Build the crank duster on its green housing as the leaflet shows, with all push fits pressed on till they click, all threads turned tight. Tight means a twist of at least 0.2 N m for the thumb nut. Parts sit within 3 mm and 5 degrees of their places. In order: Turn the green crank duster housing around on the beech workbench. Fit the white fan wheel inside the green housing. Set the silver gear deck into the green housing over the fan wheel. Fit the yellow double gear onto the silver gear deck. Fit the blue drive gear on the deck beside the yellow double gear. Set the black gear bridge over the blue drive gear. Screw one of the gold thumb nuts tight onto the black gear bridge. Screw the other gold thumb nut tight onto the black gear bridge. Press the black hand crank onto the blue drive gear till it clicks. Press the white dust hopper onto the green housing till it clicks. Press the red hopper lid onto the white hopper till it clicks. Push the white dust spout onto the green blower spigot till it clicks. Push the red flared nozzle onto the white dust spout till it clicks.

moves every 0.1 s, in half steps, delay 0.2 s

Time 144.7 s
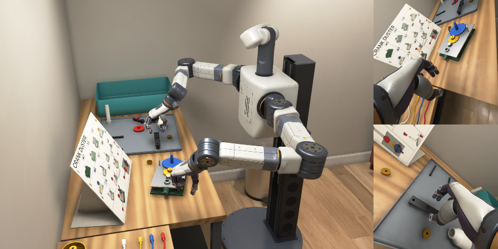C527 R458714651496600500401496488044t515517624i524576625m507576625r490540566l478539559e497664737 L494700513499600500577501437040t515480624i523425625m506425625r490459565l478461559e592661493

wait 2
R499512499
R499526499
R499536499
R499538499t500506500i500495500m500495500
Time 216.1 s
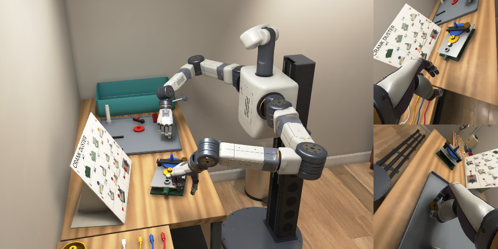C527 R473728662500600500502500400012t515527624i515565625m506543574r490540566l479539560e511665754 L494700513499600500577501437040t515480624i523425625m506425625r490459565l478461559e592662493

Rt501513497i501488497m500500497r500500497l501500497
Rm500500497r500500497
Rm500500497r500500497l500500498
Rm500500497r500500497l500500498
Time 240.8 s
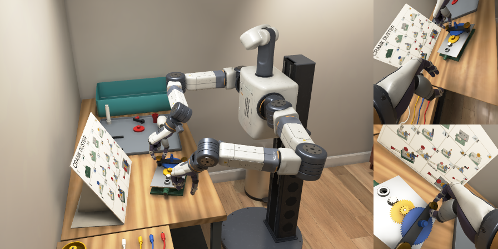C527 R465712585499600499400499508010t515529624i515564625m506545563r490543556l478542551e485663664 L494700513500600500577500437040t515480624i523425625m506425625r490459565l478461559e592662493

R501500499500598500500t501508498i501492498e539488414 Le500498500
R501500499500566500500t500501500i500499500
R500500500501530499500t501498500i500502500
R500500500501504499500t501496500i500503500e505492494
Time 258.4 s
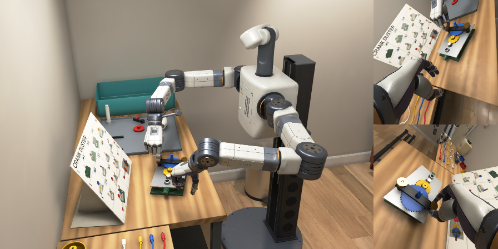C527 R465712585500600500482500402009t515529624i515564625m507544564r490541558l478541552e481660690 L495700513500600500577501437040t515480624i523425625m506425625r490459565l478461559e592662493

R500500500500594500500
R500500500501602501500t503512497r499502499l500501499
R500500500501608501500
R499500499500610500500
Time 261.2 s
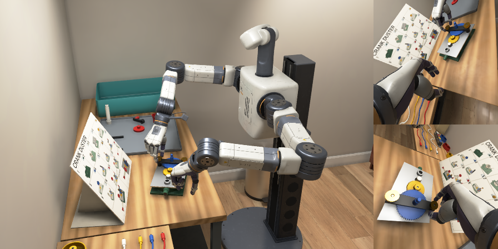C527 R465712585499600501470500405018t515523624i515570626m506544574r490541566l478539559e482655690 L495700513499600500577501437040t515480624i523425625m506425625r490459565l478461559e592662493

R499502499499418499500
R501500499500410500500e505536442
R500500500500400500500
R499500499500394500500
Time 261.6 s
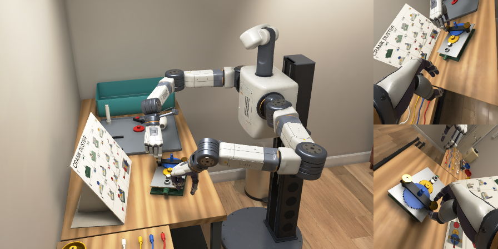C527 R465713585501600500528500404018t515523624i515570626m506543574r490540566l478539559e482666682 L494700513500600500577500437040t515480624i523425625m506425625r490459565l478461559e592662493

R501500499500400500500
R501498499500432500500
R500498500501464501500
R499500501500486503500
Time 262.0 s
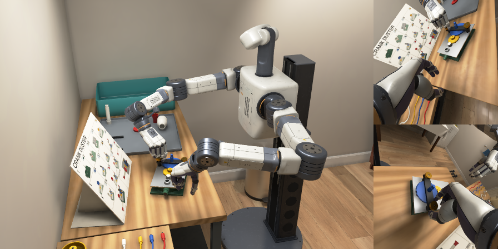C527 R465712585501600499584499445018t515523624i515570626m506543574r490540566l478539559e486667661 L494700513500600500577500437040t515480624i523425625m506425625r490459565l478461559e592662493

hold
R499502501501500501500
hold
Rt500506500i500495500
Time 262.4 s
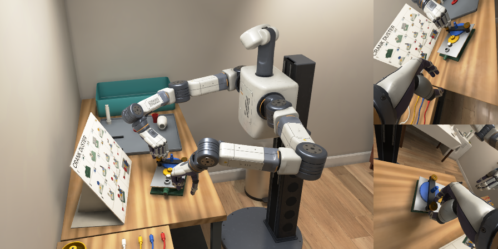C527 R465712585501600499589499454018t515523624i515570626m506543574r490540566l478539559e487667658 L494700513500600500577500437040t515480624i523425625m506425625r490459565l478461559e592662493

hold
Ri500495500
Rt500500499i500494500
Rt500506498i500493498m500500499r500500499
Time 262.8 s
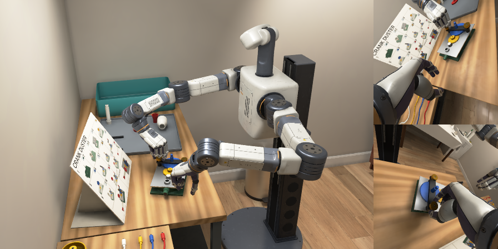C527 R465713585500600500589500454012t515528625i515566626m506543574r490540566l478539559e487667658 L494700513499600500577501437040t515480624i523425625m506425625r490459565l478461559e592662493

Rt501514496i502487495m500500497r500500497l501500498
Rt502521494i503481493
Rm500500497r500500497l501501497
R500498500500502500500m500500497r500500497
R500498500500510500500t501519494m500500497r500500497l501501498
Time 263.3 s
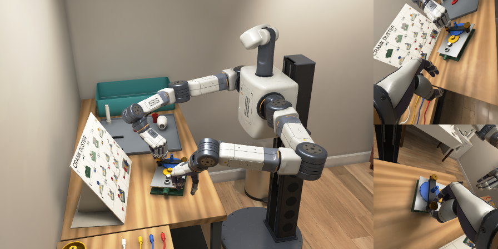C527 R465713585500600500589500454009t516529624i515564625m506543571r490540563l479539557e487667658 L494700513500600500577501437040t515480624i523425625m506425625r490459565l478461559e592662493

R500500500500520500500m500500497r500500497l500500498e488498527
R499500501500524500500
R500500500500520500500m500500497r500501497l500500498
R500500500499512499500
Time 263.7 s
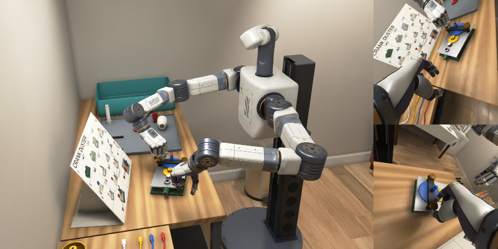C527 R465713585500600500583500444009t514530624i515564625m506544568r490540560l479540554e486667663 L495700513499600500577501437040t515480624i523425625m506425625r490459565l478461559e592662493

Rm500500497r500501498l500501498
hold
Rt504518494m500501498r500501498l500501498
R499500499500504500500t505525491i504476490
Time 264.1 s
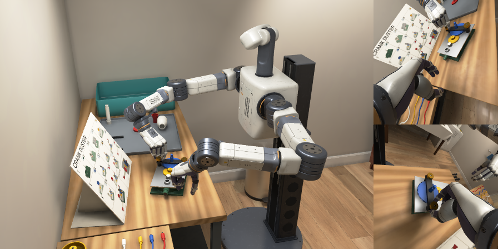C527 R465713585501600500580499439009t513530624i515564625m506544565r490541558l478541552e485667665 L494700513499600500577501437040t515480624i523425625m506425625r490459565l478461559e592662493

R499500499500518500500t507534485i507467484r500501499
R499500499500532500500t507535484i507466483r500502499
R499498499500538500500t507536484m500500499
R499498499500534500500i507466483
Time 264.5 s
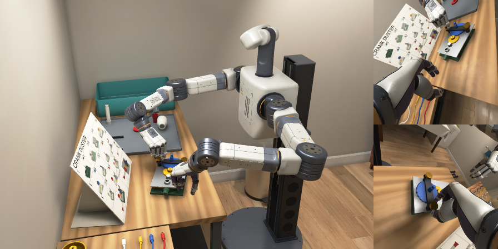C527 R465713585501600500572499430009t513530624i515563625m506545564r490542556l478541551e484668669 L495700513499600500577501437040t515480624i523425625m506425625r490459565l478461559e592662493

R499500499499520501500e494490524
hold
R499498499500500500500
hold
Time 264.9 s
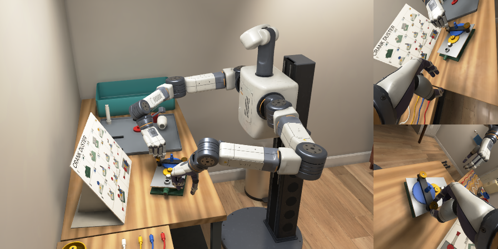C527 R465713585500600500560500420009t513530624i516563625m506545563r490543556l478541551e483667675 L495700513499600500577501437040t515480624i523425625m506425625r490459565l478461559e592662493

hold
R499500499500516500500t510541479i508462479
R497500500500532500500t510546474i509458474
R497500500499538501500t511546473
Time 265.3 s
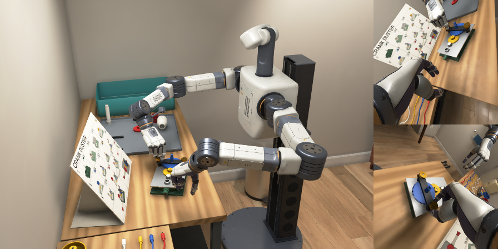C527 R465713585501600500557500418009t513530624i516563625m506545563r490543556l478541551e483667676 L495700513499600500577501437040t515480624i523425625m506425625r490459565l478461559e592662493

R499500499499538501500i510457473
R499498499500538500500
R499498499500536500500
R499498499500522500500
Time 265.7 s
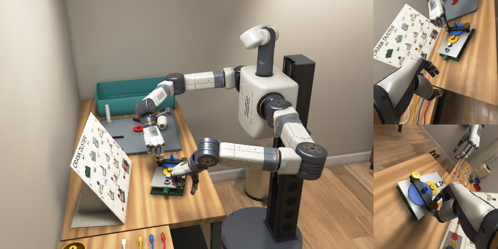C527 R465713585500600500532500405008t512531623i516564625m506545563r490543556l478541551e482665683 L494700513499600500577501437040t515480624i523425625m506425625r490459565l478461559e592662493

hold
R497498497500502500500
hold
Rt514545474
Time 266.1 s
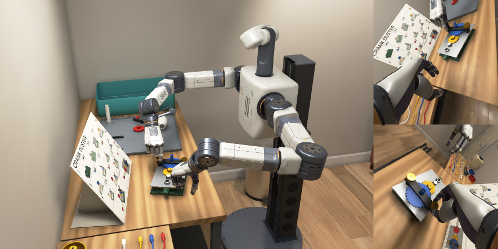C527 R465713585501600500523499403007t511531623i516564625m506545563r490543556l478541551e482664686 L495700513499600500577501437040t515480624i523425625m506425625r490459565l478461559e592662493

hold
R496500499501508501500
R496500499501532501500e498476517
R497498497500556500500
R496498499500568500500
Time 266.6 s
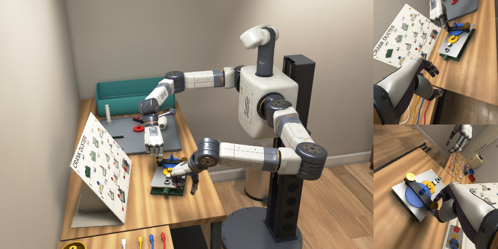C527 R465713585501600500518500402008t512531623i516564625m506545563r490543556l478541551e481663687 L495700513499600500577501437040t515480624i523425625m506425625r490459565l478461559e592662493

R496500499499566501500t511536484i506465483e503442508
R496498499500546503500t505513496i501487496
Rt503499500i499502500
R493500502500506500500t504497500i499504500
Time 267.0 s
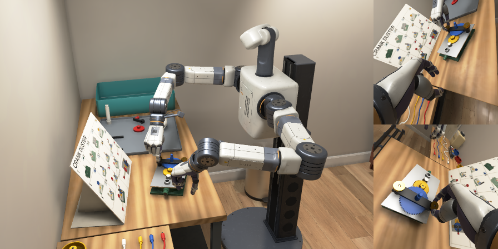C527 R465713585500600499474499403007t508531623i517563625m506545563r490543556l478541551e482653689 L495700513499600500577501437040t515480624i523425625m506425625r490459565l478461559e592662493

Rt504496500i499506500
Rt504493500i499507500m500499505r500498504l500500503
Rt504495501i500504501m500498507l500499503
Rt503496501i500502501m500499509r500498507l501498506
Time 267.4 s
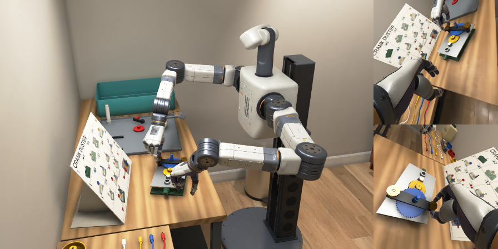C527 R464713585500600499469499405014t511527623i516568625m506545563r490543556l478541551e482652690 L494700513500600500577500437040t515480624i523425625m506425625r490459565l478461559e592662493

Rt501499501m500500506r500500504l500499504
R500498500m500501504r500500504
R500484503l500500502
R497466509t500506500i499495500m500500502r500499503l501499503
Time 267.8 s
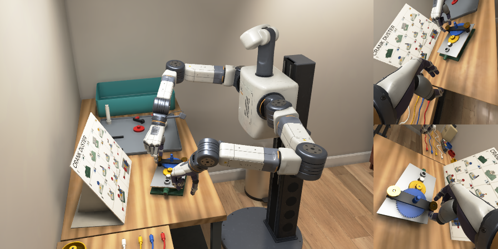C527 R464713585500600499469499405020t515522624i515571626m506543572r490541563l478540557e482652690 L494700513500600500577501437040t515480624i523425625m506425625r490459565l478461559e592662493

R490450531500504500500t501512497i501488497m499500500r500499501l501499501
R482444557501506499500t501504500i500496500m500500501r500499502l501500501
R475454580501506499500t501512497i502488497m500500499r500500499l500500499e511474573
R471470596500506500500t500496501i500503501m500500501r500500501l500500501e514486584
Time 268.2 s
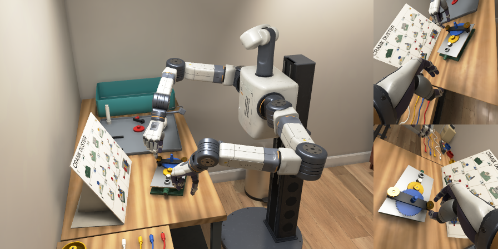C527 R463705589500600499467499406009t515530623i516564624m506543574r490540565l479539559e483648696 L494700513499600500577501437040t515480624i523425625m506425625r490459565l478461559e592662493

R470482600500508500500t499497501i499503501e519494588
R467490603500508497500e521504586
R468498604500508497500e526508584
R468502604501508499500t500499500
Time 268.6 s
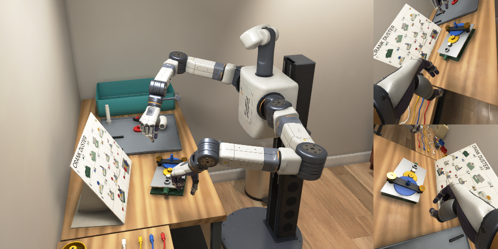C527 R457699610500600499462499407010t515529624i516565625m506543574r490540566l479539560e487646715 L494700513499600500577501437040t515480624i523425625m506425625r490459565l478461559e592662493

R467502603501508499500
R467502603501508499500
R468504604501508499500e538512568
R468504604501508499500e541510565
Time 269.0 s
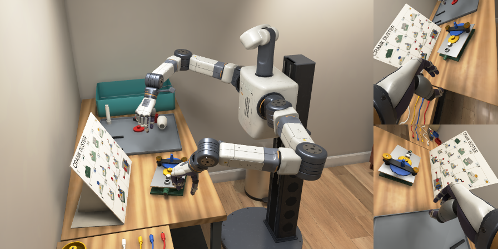C527 R450699632502600499457500410012t515527624i515566626m506543574r490540566l479539560e494650732 L494700513499600500577501437040t515480624i523425625m506425625r490459565l478461559e592662493

R467502603500508500500e540514559
R467504603499508499500e540514554
R468504604500508497500e537512545
R467502603501508499500e535508538
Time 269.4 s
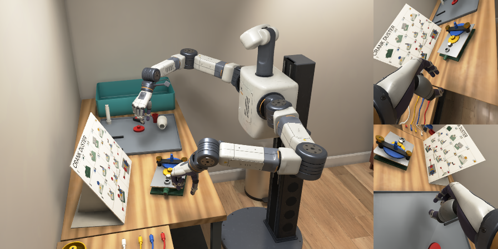C527 R444699655502600499452500413012t515527624i515566626m506543574r490540566l479539560e503653744 L494700513499600500577501437040t515480624i523425625m506425625r490459565l478461559e592662493

R467502603501508499500
R467504603500508500500
R468508604500508500500
R468514604501508499500
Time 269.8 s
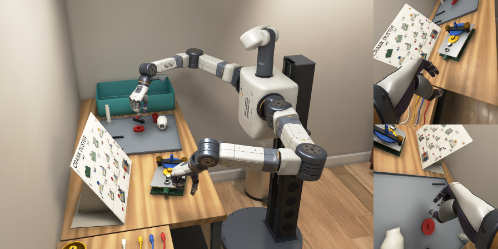C527 R437700677503600499446500416012t515527624i515566626m506543574r490540566l479539560e510655752 L494700513499600500577501437040t515480624i523425625m506425625r490459565l478461559e592663493

R470524600501508499500e518510516
R471534593500508500500e513506512
R476550579500506500500
R481560559500504500500
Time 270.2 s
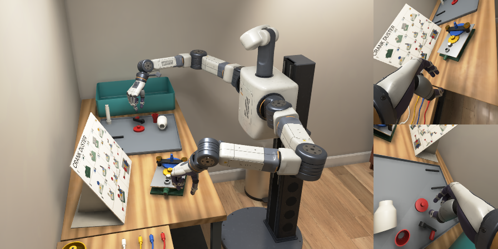C527 R430704699504600498441501419012t515527624i515566626m506543574r490540566l479539560e514658756 L494700513499600500577501437040t515480624i523425625m506425625r490459565l478461559e592662493

R488552533
R496536513
R499520501
R500510500
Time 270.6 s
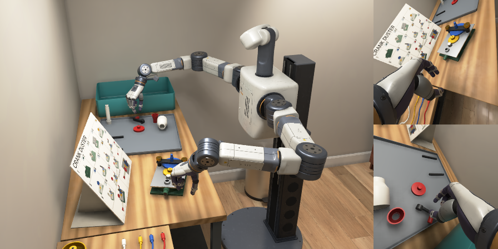C527 R427715710504600498439501420012t515527624i515566626m506543574r490540566l479539560e515661757 L494700513500600500577500437040t515480624i523425625m506425625r490459565l478461559e592662493

R500504500
hold
hold
R501500499
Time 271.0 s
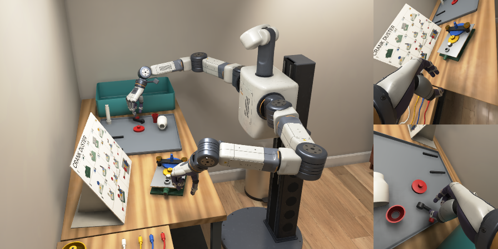C527 R427717710504600498439501420012t515527624i515566626m506543574r490540566l479539560e515662756 L494700513499600500577501437040t515480624i523425625m506425625r490459565l478461559e592662493

hold
hold
hold
R499514501499502499500
R499526501
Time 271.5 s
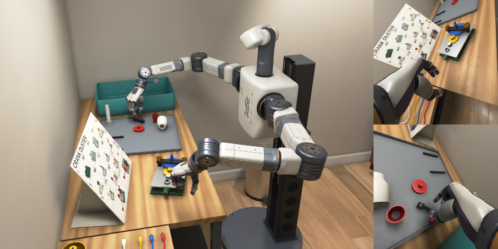C527 R427717710504600498439501420012t515527624i515566626m506543574r490540566l479539560e515662757 L494700513499600500577501437040t515480624i523425625m506425625r490459565l478461559e592662493

R500538500499500499500
R501540499t500505500i500494500
R501538499
R501530499t500505500
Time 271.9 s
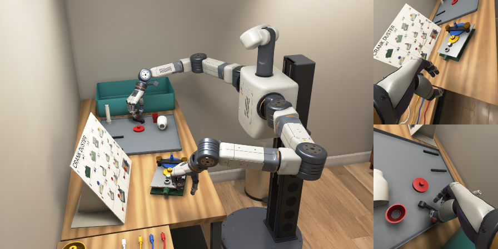C527 R427723710505600497439501421012t515527624i515566626m506543574r490540566l479539560e514664756 L494700513500600500577501437040t515480624i523425625m506425625r490459565l478461559e592662493

R501516499t501504499i501495498m500500499r500500499l500500499
Rt500502500i500500499m500501500r499500500l501500500
R500500500i500501500m500501500
Rt500503500i500499501m500500501
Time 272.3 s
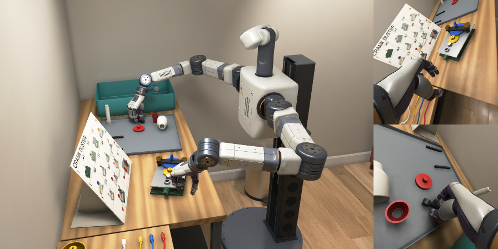C527 R427728710505600497439500421002t515533624i516558625m506543574r490540566l479539559e514666756 L494700513500600500577501437040t515480624i523425625m506425625r490459565l478461559e592662493

Rt500504500m500499500
Rt500504500i500495500
Rt500504500i501495500
Rt500501499i500498499
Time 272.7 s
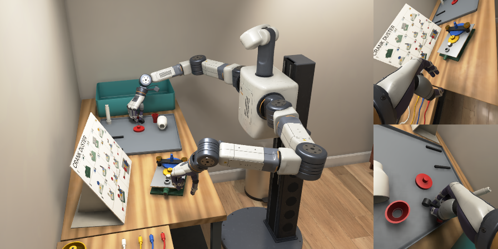C527 R427728710504600497439500421000t515536624i516558626m506543574r490540566l479539560e514666756 L494700513500600500577501437040t515480624i523425625m506425625r490459565l478461559e592662493

Rt500506498i501494498m500500498r500500498l500500499
Rt501510496i502490496m500500497r500500497l500500497
Rt501511496i502490496m500500497l501500497
Ri502489496m500500497r500500497
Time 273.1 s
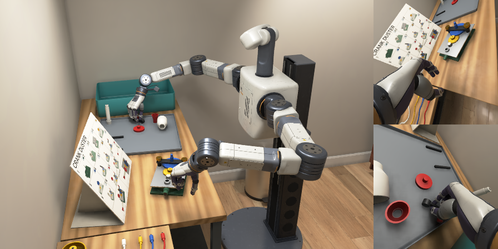C527 R427728710505600497439500421000t515537624i516556625m506543573r490540565l479539559e514666756 L494700513500600500577501437040t515480624i523425625m506425625r490459565l478461559e592662493

Rt501511497m500500497r500500497l501501497
Rm500500497
Rm500500497r500500497l500500498
Rm500500497r500501497l500500498
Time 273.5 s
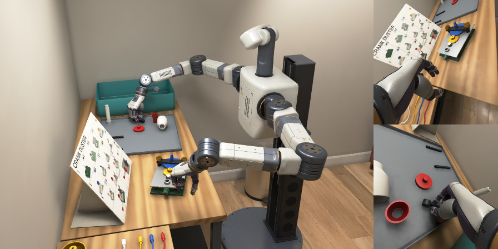C527 R427728710505600497439500421000t515538624i517556625m506543569r490540561l479540555e514666756 L494700513499600500577501437040t515480624i523425625m506425625r490459565l478461559e592662493

R501490499500502500500
R503476494500504500500m500500497r500501498l500501498
R506462481500510500500
R514456461500520500500t502510496m500501497r500501498l500501498e513474512
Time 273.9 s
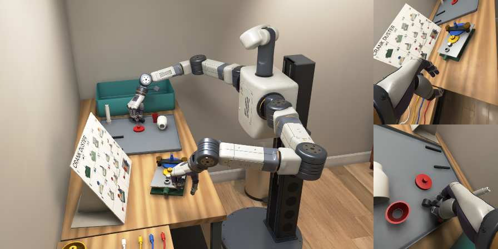C527 R428726710505600497438501422000t515538624i517556625m506544566r490541558l479540553e515665756 L494700513500600500577500437040t515480624i523425625m506425625r490459565l478461559e592662493

R521458445500530500500e516472509
R525466435500536500500e512476508
R526478431500538500500m500501499r500502499l500501500e501484501
R526484431499538499500e496484496
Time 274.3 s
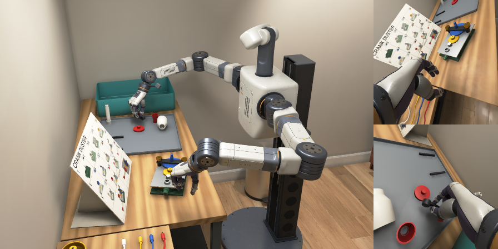C527 R431718699504600497424501435000t515538624i517556625m506545563r490541557l478541551e517660758 L495700513500600500577500437040t515480624i523425625m506425625r490459565l478461559e592662493

R526492431499538499500
R526496431500540500500
R526498431500540500500
R524500433499538501500
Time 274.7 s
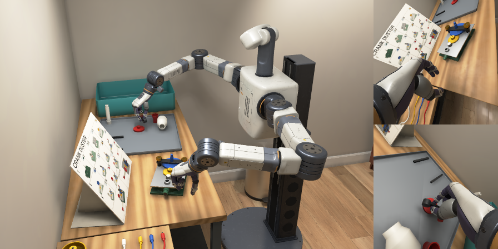C527 R437716684503600496409501459000t515538624i517556625m506545563r490543556l478542551e515657756 L494700513500600500577500437040t515480624i523425625m506425625r490459565l478461559e592662493

R524504433499538501500
R524510433500540500500e452490452
R524518433500540500500
R524524433500538500500
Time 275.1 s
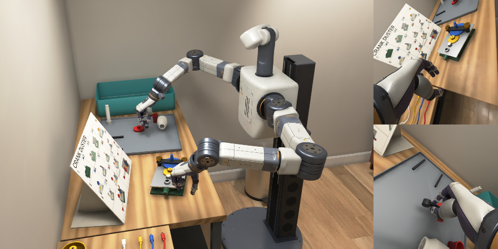C527 R442717670501600495401500486000t515538624i517556625m506545563r490543556l478542551e506656749 L494700513500600500577500437040t515480624i523425625m506425625r490459565l478461559e592662493

R523534440499532499500
R518542454499526499500
R510540474500516500500
R504534490
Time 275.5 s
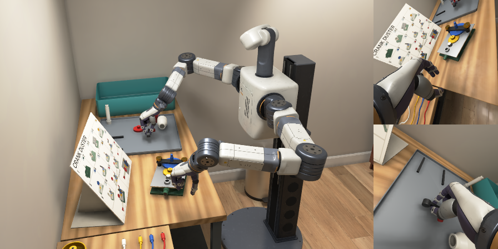C527 R447723657499600494401500510000t515538624i517556625m506545563r490543556l478542551e496658736 L494700513500600500577500437040t515480624i523425625m506425625r490459565l478461559e592662493

R501522499
hold
R500502500
hold
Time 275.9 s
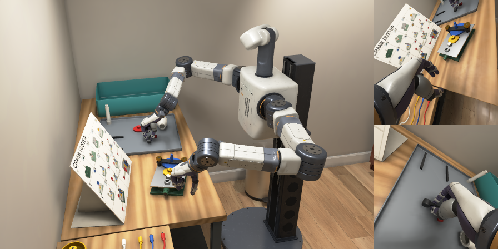C527 R447728656499600494401500513000t515538624i517556625m506545563r490543556l478542551e494661734 L494700513499600500577500437040t515480624i523425625m506425625r490459565l478461559e592662493

hold
Rt501505498i500495498
Rt501500500i500499500
Rt500498500i500502500
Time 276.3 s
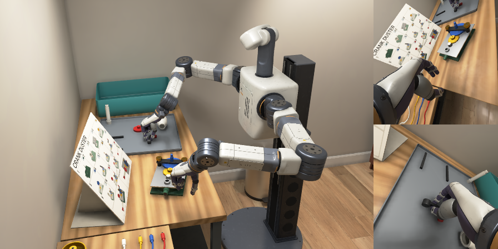C527 R447728656499600495401500513000t515537624i517556625m506545563r490543556l478542551e494661734 L494700513500600500577501437040t515480624i523425625m506425625r490459565l478461559e592662493

Rt500496500i500504500
Rt499492500i499509500m500500502r500499502l500499501
Rt500493500m500498507r500497503l500500503
Rm500499505r500499505l500499504
